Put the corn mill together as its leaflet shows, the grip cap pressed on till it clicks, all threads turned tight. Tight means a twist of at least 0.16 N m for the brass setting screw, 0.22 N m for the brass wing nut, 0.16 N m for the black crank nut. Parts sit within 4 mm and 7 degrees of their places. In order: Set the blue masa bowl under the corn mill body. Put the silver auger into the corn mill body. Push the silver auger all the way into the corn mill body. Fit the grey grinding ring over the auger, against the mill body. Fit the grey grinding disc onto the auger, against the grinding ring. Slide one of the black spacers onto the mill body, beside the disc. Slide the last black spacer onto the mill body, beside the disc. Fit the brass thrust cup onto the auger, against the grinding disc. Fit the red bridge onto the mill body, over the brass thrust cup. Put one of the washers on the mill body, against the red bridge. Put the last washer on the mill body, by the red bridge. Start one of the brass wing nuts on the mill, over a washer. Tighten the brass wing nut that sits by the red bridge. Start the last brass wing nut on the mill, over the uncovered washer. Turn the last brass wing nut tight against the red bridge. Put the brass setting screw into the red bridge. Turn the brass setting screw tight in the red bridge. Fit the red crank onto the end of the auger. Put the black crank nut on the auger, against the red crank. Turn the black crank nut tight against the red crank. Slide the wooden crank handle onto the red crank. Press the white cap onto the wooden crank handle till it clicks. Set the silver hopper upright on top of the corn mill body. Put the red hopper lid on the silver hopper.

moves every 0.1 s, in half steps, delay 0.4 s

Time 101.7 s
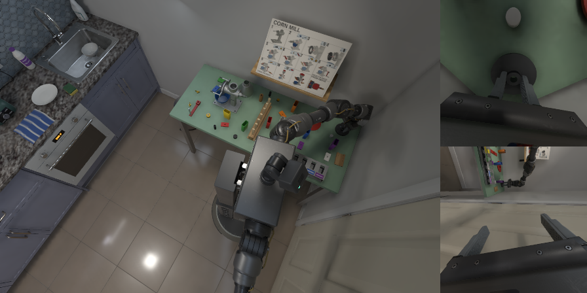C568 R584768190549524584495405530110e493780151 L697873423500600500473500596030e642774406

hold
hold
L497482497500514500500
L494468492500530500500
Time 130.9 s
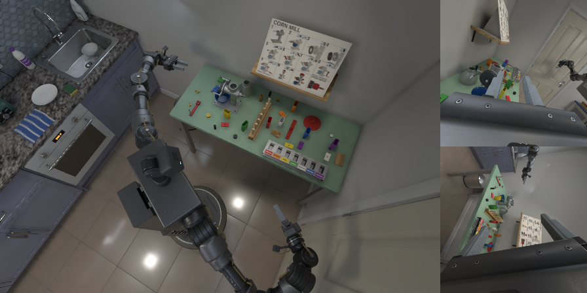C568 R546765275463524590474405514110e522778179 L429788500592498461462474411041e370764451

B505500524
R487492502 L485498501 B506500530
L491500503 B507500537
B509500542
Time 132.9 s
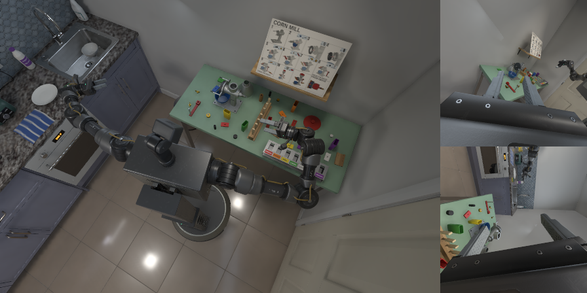C568 R537765384413524542471405493110e583778291 L299788473594498533531474409041e291765400

B519502590
B520502589
L500498500 B519502586
B519502585
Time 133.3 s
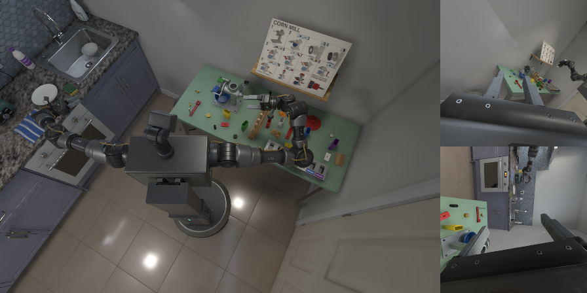C568 R516765419405524518474405486110e584778340 L263789443582498557554474420041e274764370

B517502582
B517502579
B516502575
B516502572
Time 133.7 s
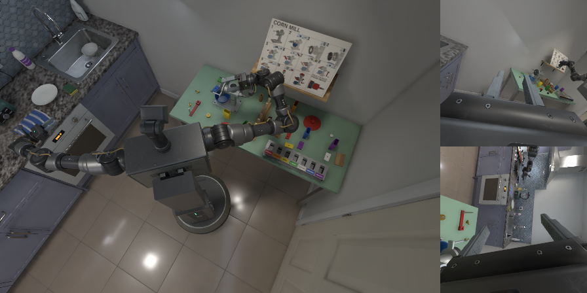C568 R487765446403524494478405479110e573778387 L237788406566498576573474436041e265764338

B515502568
L501500503 B514501564
B512501558
R503500499 B511501554
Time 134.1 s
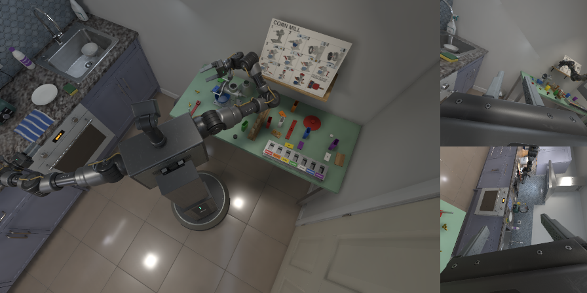C568 R457765463407524472483405475110e553778426 L222788368547498588585474454041e265764307

B511501551
R503500499 B509501544
L499500502 B508501537
R502500501 B506501531
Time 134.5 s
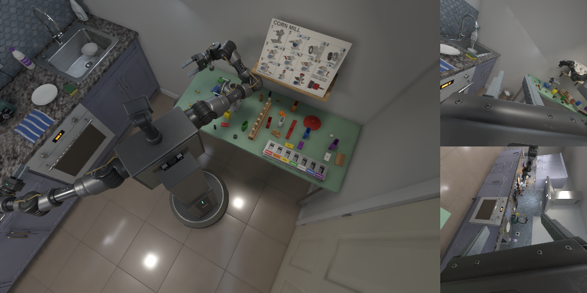C568 R430765471413524456488405472110e531778453 L216789337531498595592474470041e269764284

B505501526
L501498503500502500500 B504501519
R504500499 B503501513
B501501507
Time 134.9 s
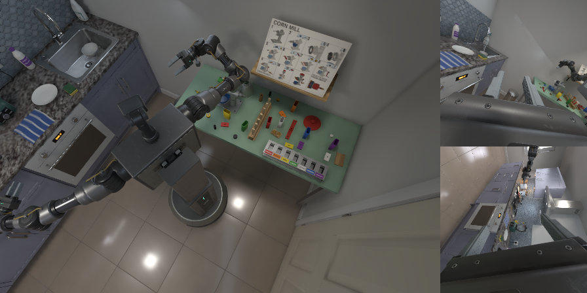C568 R412765474419524446491405471110e513778469 L215789315519498598595474481041e275764268

hold
L502498501
hold
hold
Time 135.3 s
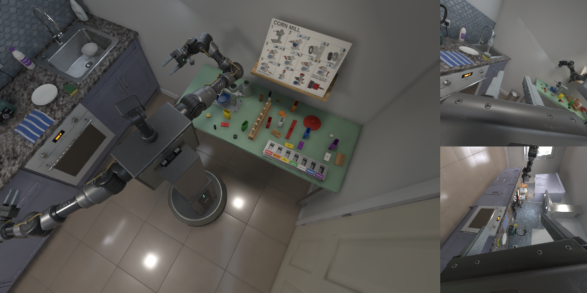C568 R405765475422524442493405471110e504778476 L216788306515498599595474485041e278765261

hold
hold
hold
hold
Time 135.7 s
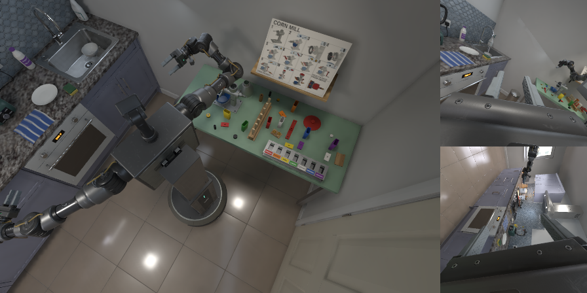C568 R405765475422524442493405471110e504778476 L216788306515498599596474485041e278765261

R505524537 B500500500
R512546573503500499500
R527560584509498492500
R542558572519494485500
R548552553528492478500
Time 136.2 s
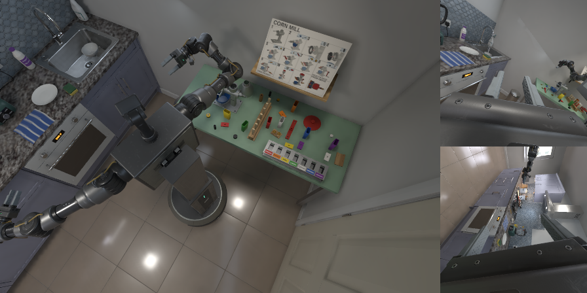C568 R405765475422524442493405471110e503778476 L216788306515498599595474485041e278765261

R548544541534492473500
R546540534534492473500
R550540535532492473500
R553542536530492472500
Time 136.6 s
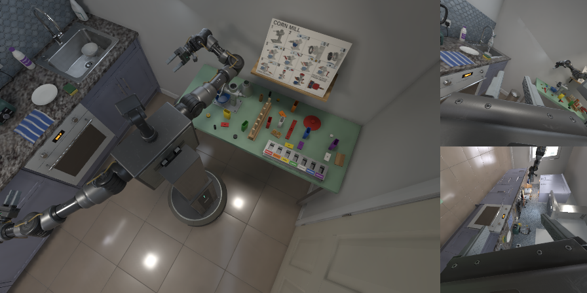C568 R410776489425530442489407465110e505762478 L216788306515498599595474485041e278765261

R558544536531492470500
R560542534531492470500
R564540531531492470500
R566540530531492470500e490454491
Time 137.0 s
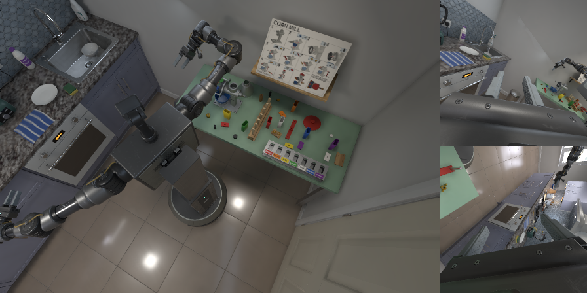C568 R420784497436556448476420445110e503739479 L216788305515498599595474485041e278765261

R568542530531492470500e491456489
R572542532529492469500
R576542531527492469482
R581542530527494469500
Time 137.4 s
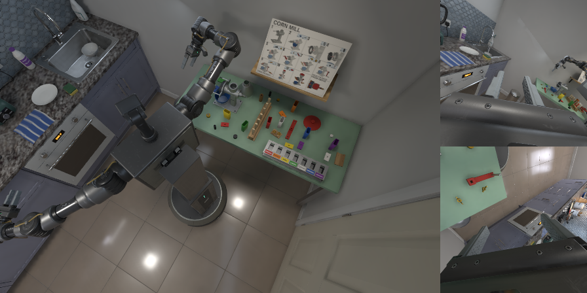C568 R430792503450575457467437430110e500727478 L216788306515498599596474485041e278765261

R585544530528494467463
R589546529526494466500
R594544528526494466467
R598546528524494466500
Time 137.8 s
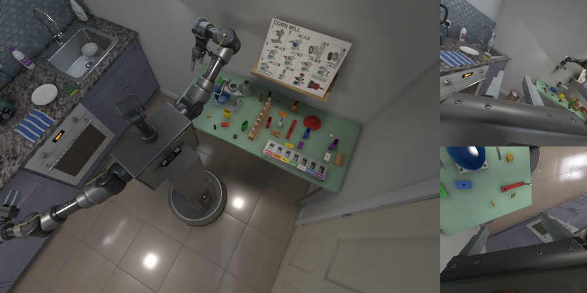C568 R446802510472592473460463416110e499720476 L216788306515498599595474485041e278765261

R605548526522494463477
R611550521521494462500
R611550519518494464500
R615548516515494465500
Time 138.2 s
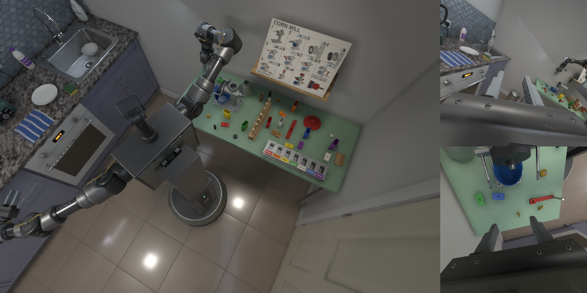C568 R464811516495599490458488410059e500719475 L216788306515498599596474485041e278765261

R616548512513494466500
R615548508509494467500e499520510
R613548503506494468500e496524513
R614548497501494471500
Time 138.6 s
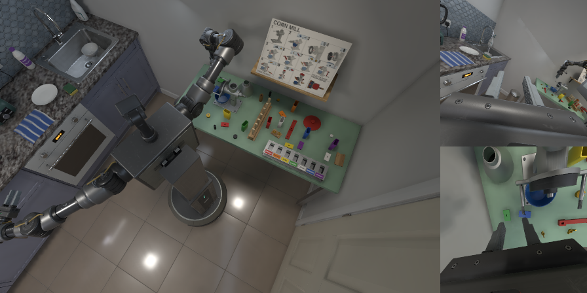C568 R486820520520598504462511408036e501720474 L216788306515498599595474485041e278765261

R614550493498494472500
R613548488496494473500
R611548481493494477500
R611548475490492478500
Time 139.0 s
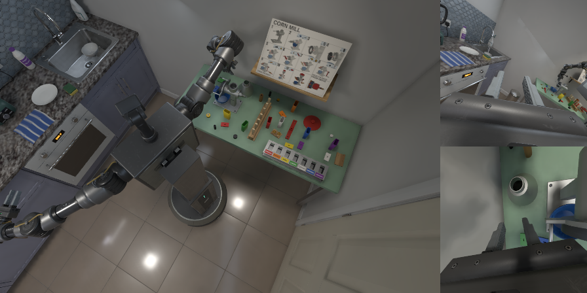C568 R509830522541590511470525408036e501724476 L216788306515498599596474485041e278765261

R609548470488490479500
R606548459483490482500
R599548452480488485500
R592550442477488486500
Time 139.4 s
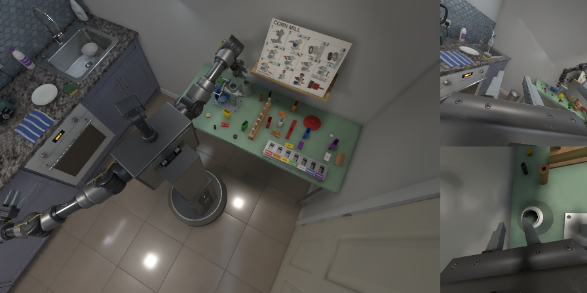C568 R532839520556582511479527406036e503732478 L216788306515498599595474485041e278765261

R586552435476486488500
R580558442478486491500
R571558456479488493500
R545542472
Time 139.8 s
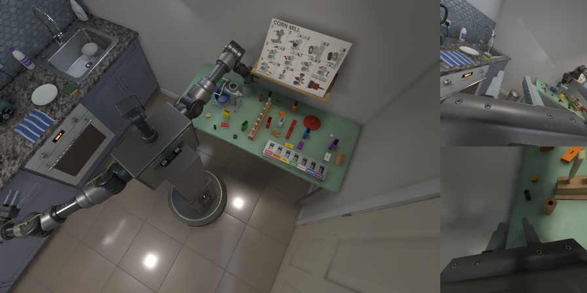C568 R554849512566575506489518402036e505742478 L216788306515498599595474485041e278765261

hold
R500500500500500500500
hold
hold
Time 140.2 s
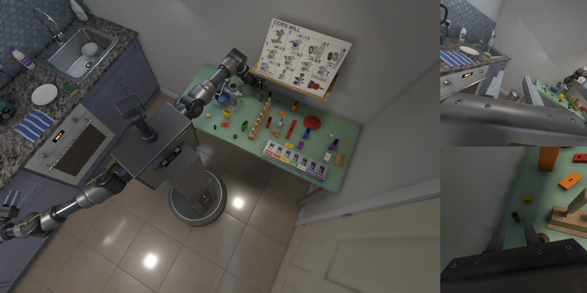C568 R570860500570571501499502400036e509755476 L216788306515498599595474485041e278765261

R507508504500498500500
R516518509
R522526509
R523524505
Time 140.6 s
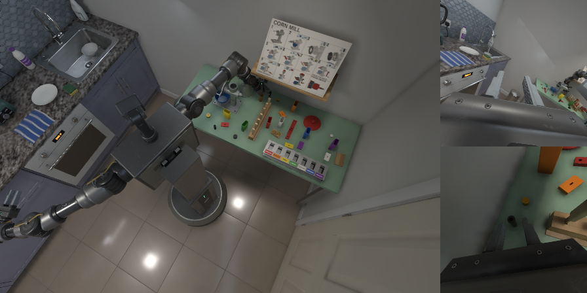C568 R572862499571571500500500400036e509757475 L216788306515498599596474485041e278765261

R516518501
R508508501
hold
R500500500
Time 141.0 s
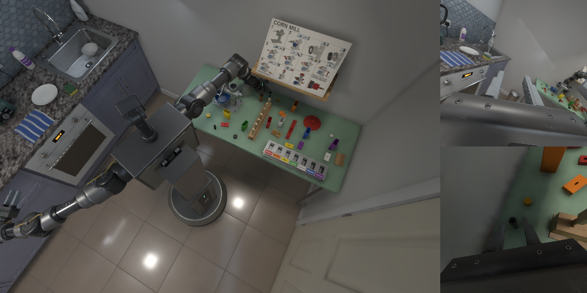C568 R575865500571571501501500400036e510761474 L216788306515498599596474485041e278765261

R500500500500500500464
hold
hold
hold
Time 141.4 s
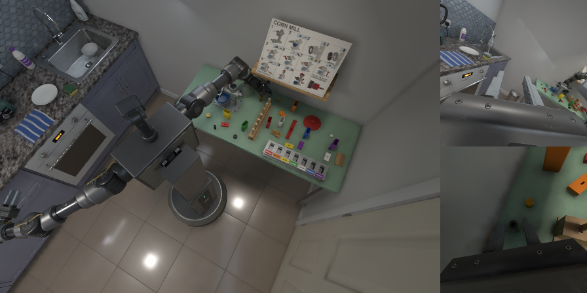C568 R577868501571571501501500400036e511765473 L216788306515498599596474485041e278765261

hold
hold
R500496500
R500480500
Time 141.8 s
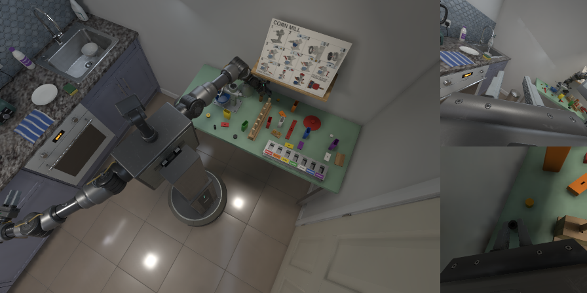C568 R577868501571571501501500400017e511765473 L216788306515498599596474485041e278765261

R500464500
R501470498
R499486497
hold
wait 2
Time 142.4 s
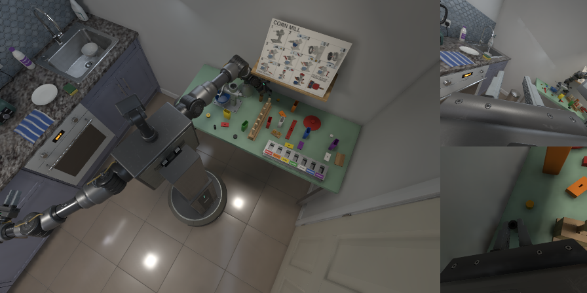C568 R577864501571571501501500400017e510761474 L216788306515498599596474485041e278765261

hold
R469478526507494504500 L529516533496508499500
R436456549514486509500 L563530565492516499500
R411444566517482512500 L582538583490520499500
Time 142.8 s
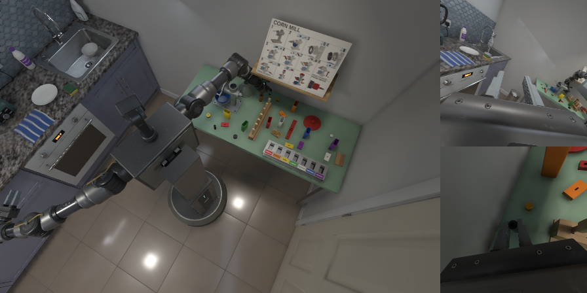C568 R577863500571571501501500400017e510759475 L216788306515498599595474485041e278765261

R404452564515480513500 L580538583490520499500
R399454564514476515500 L581536587490520499500e500522506
R401456560512474514500 L583532588490520499500e497536516
R408458552511474512500 L581528581490520499500e505548512
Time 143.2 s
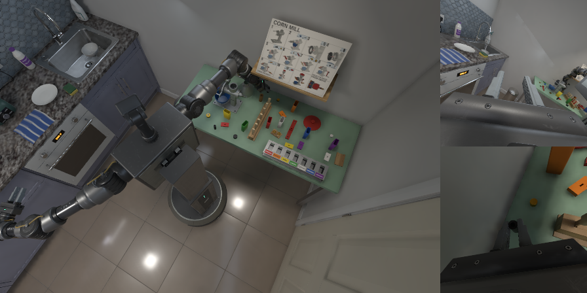C568 R571859505569572507505505400017e508752477 L222791312519500598595473481041e280764258

R411460547509476511500 L575526573490518499500e515552499
R408460544507474511500 L575524573490516499500e518556495
R399456545507472511500 L580522578489516501500
R394456543507470511500e476448496 L582522583490516499500
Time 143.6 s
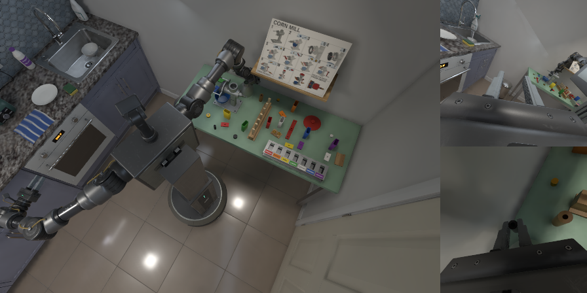C568 R551849518559577525520516403017e503737479 L238798329532507594591471471041e281768257

R390456542506468513500e477448495 L582522585490518499500
R388456535505466512500 L582522585490518499500
R385454532503466511500 L582518583490516499500
R386454526501466511500 L585518582490516499500
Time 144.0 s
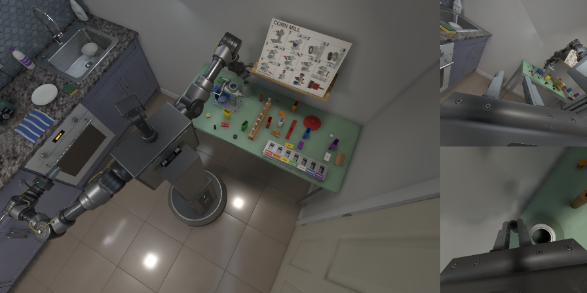C568 R532841528547579539536523410017e499726478 L253803344543513589587468463041e284779257

R386454522500464513500 L585514582490516499497
R381456516500464513500e485462487 L585514582490516499500
R381458512500464515500e485464489 L585514582490514499500
R379458505498464514500 L587512581492512499500
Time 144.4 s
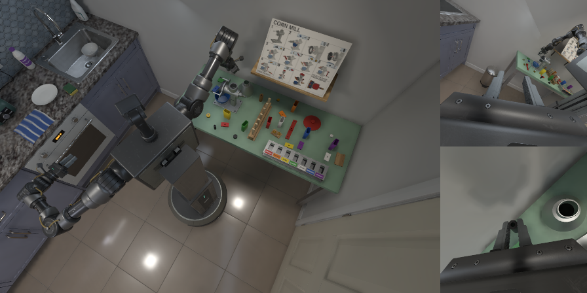C568 R510832535531580551554529421017e495716477 L270807361554519582582465455041e284789264

R379458497498464514500 L585508580
R380462488497462516500 L588508579e514554561
R382462483496462518500 L586508578500500500500e519554565
R380464476496464520500 L589506577e520550569
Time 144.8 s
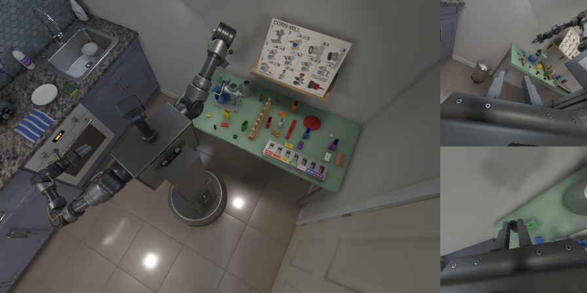C568 R486823539510582556569535436017e492709475 L288810378562524574576461449038e283797275

R380468469496464520500 L589506577
R382472462496464520500 L589506575
R383474454495464522500e503502499 L591506576500500500500
R387478447492466525500e506508502 L594506574
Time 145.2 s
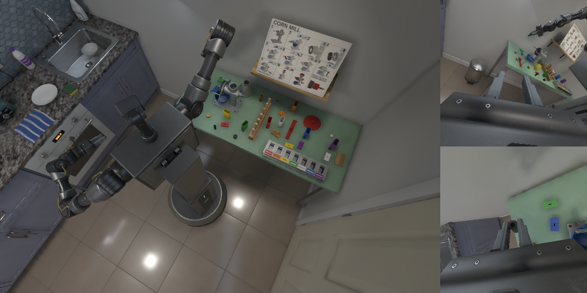C568 R461815538487583554579542455017e491704472 L306812394565526572575460447038e285807288

R391482440492468525500e511518506 L594506572
R396486433493468527500e518530510 L592506572
R401490428495470530500e521540513 L593508570
R407494424494470532500e524552516 L595510571
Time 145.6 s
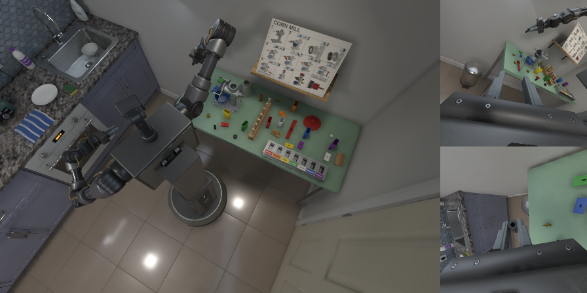C568 R437809531464581546582551474017e491703471 L324813410565526572575460447038e290816303

R414498422492472531500e523564520 L593512570
R419502419491474533500e524574523 L589516571
R422506416493476535500 L584520573
R429510414493480535500 L562518556
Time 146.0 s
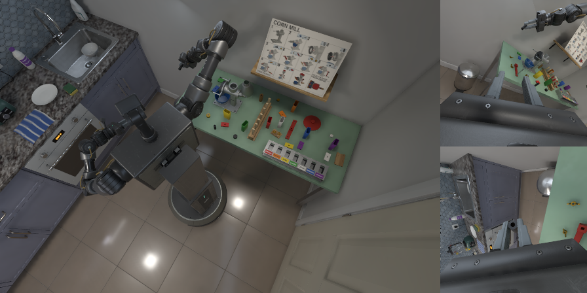C568 R415806518441574531575565489017e494708473 L343815424565526571574460447038e297823319

R435514414492482537500 L529510526
R442516414492484537500
R444518413492484537500 L497500497
R450520414492486539500
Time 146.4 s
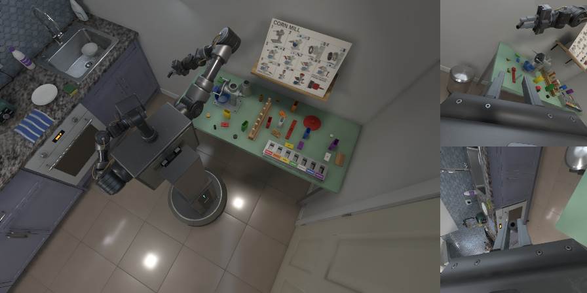C568 R398806502421559515560580498017e498722477 L361818439565526571574460447038e309827335

R456522416491490541500
R461526420491492541500
R463526421492494539500
R466528422492496539500
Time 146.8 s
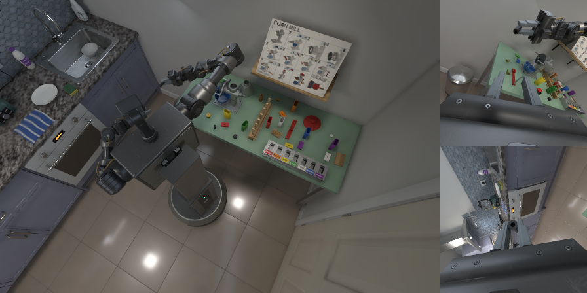C568 R386809485407538503538593500017e505751479 L365819442565526572575460447038e311828338

R470528423489500541500
R477530429489502541500
R482534431489502541500
R487526448493502529500
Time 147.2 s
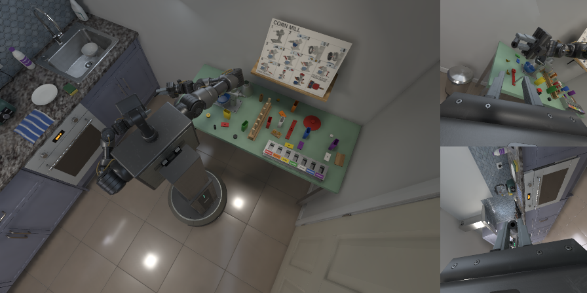C568 R377814469401510495510599496017e507788469 L366819442565526572575460447038e312828338

R493514475496502513500
hold
hold
hold
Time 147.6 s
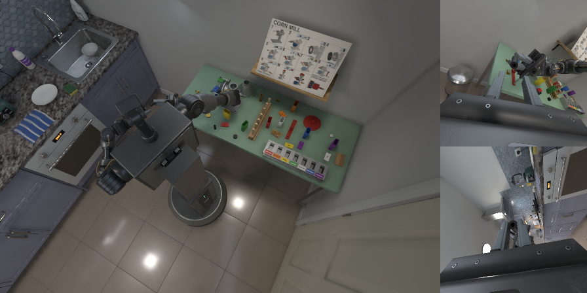C568 R372820454402481496482598489017e502814452 L365819442565526572575460447038e311828338

hold
L500498500
L507500511
L516502522
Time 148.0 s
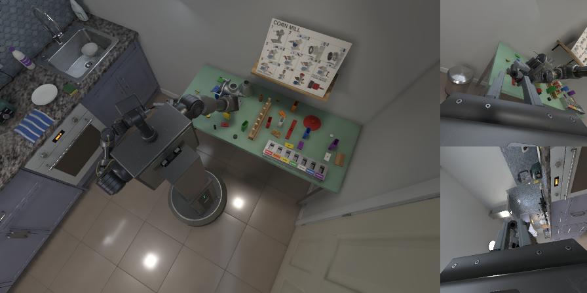C568 R371822451403475497476596487017e500819447 L365819442565526572575460447038e312828338

L524508529
L524510529
L517508518
L508502507
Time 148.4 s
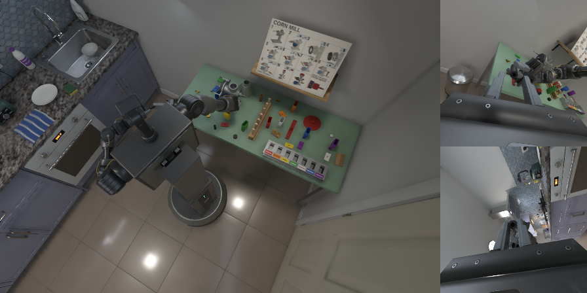C568 R371821451403475497476596487017e500819447 L366819443565526572575460447038e312828339

L502500501
hold
L500500500500500500462
hold
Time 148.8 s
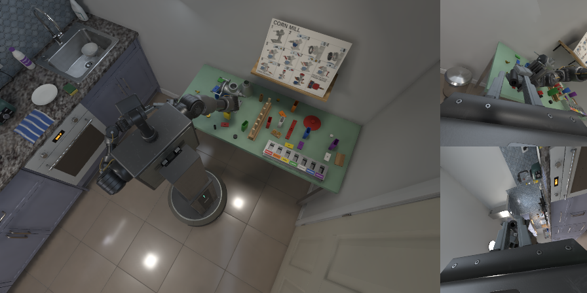C568 R371822451403475497476596487017e500819447 L370821448565526571575460447038e315828343

hold
hold
hold
hold
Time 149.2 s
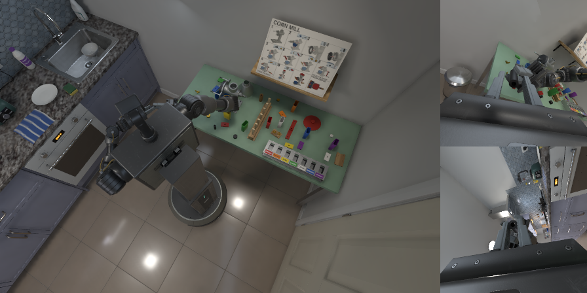C568 R371821451403475497476596487017e500819447 L370821448565526572575460447038e316828343

hold
hold
R501500498500500500517
hold
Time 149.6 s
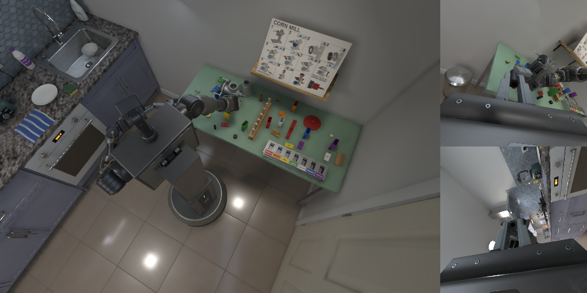C568 R371821451403475497476596487017e500819447 L371821448565526572575460447016e316828344

hold
hold
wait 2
R515502500
R539510502
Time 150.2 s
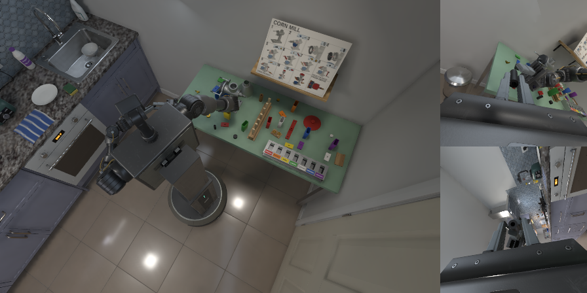C568 R371821451403475497476596487034e500819447 L370821448565526572575460447016e316828343

R560516503
R568516503
R554512501
R527506500
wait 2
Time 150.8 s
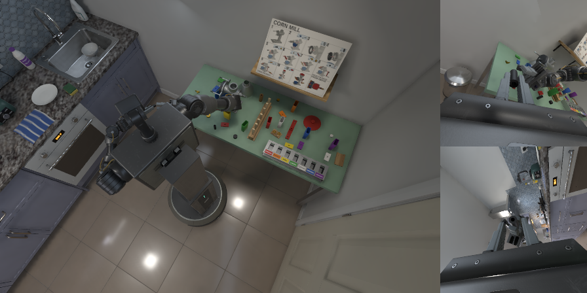C568 R378823451403476497476596487034e505815447 L370821448565526572575460447016e316828343

R498500499
R505496497 L497496497
R527472496 L473480485
R551444493 L448462471
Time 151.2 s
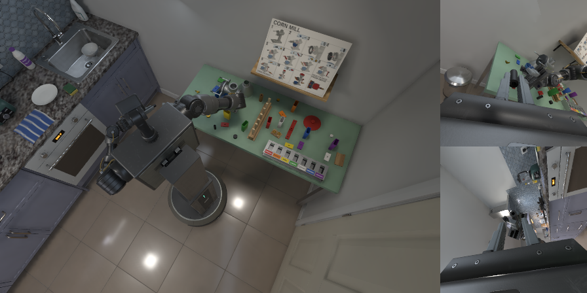C568 R385825451403475497476596487034e510810446 L371821448565526572575460447016e316828343

R562428491 L433450461e451478476
R558430489 L431448461e451476476
R538452493499500502500 L430450463e448470473
L437454467
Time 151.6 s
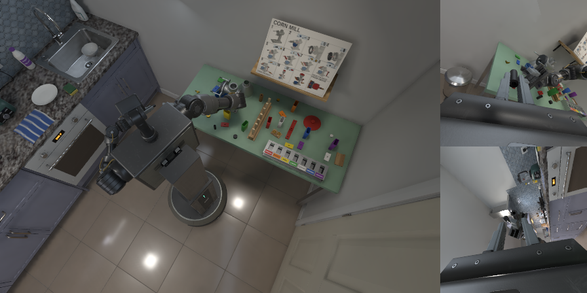C568 R387823451403475497476596487034e512808446 L369820448565526572575460447016e314828343

R502496501 L459470478
hold
hold
R502500501
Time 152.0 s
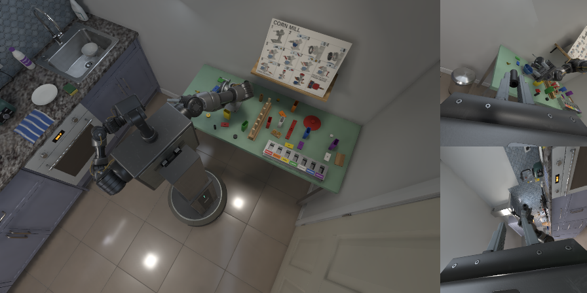C568 R398810449403476497476596487034e520791451 L355810440565526572575460447016e304822338

hold
hold
hold
B500500496
